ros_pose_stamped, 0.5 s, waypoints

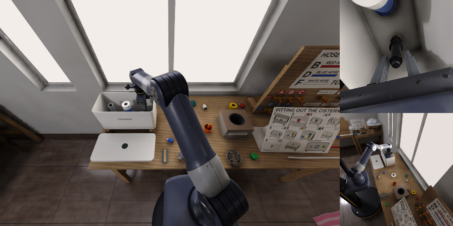R 580 319 184, 0 -1 -100, 100 1 0, 34. Base. Camera 18 155 802, 63 0 -78, 0 -100 0
pose: {position: {x: 0.5796, y: 0.3192, z: 0.1843}, orientation: {x: 0.705, y: 0.710, z: -0.003, w: 0.001}}
gripper: {position: 0.0344}
base: {forward: 0.0000, left: 0.0000, turn_left: 0.000}

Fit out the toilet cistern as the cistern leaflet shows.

pose: {position: {x: 0.5795, y: 0.3192, z: 0.1843}, orientation: {x: 0.192, y: 0.981, z: -0.005, w: -0.001}}
